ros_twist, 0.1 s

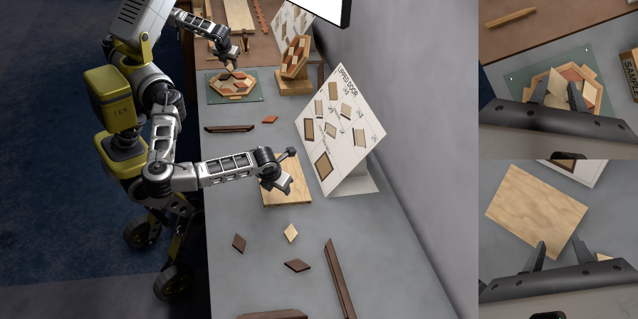R 253 -541 924, 43 13 -89, 28 -96 0, 51. L 534 179 922, 37 21 -91, 48 -88 0, 37. Base. Camera -360 -1220 1897, 41 60 -69, 83 -56 0

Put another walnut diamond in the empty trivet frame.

right_twist: {linear: {x: -0.098, y: -0.224, z: 0.000}, angular: {x: -0.02, y: 0.02, z: -0.45}}
right_gripper: {position: 0.051}
left_twist: {linear: {x: -0.013, y: -0.040, z: -0.013}, angular: {x: 0.00, y: 0.00, z: 0.11}}
left_gripper: {position: 0.031}
cmd_vel: {linear: {x: 0.000, y: 0.000}, angular: {z: 0.00}}
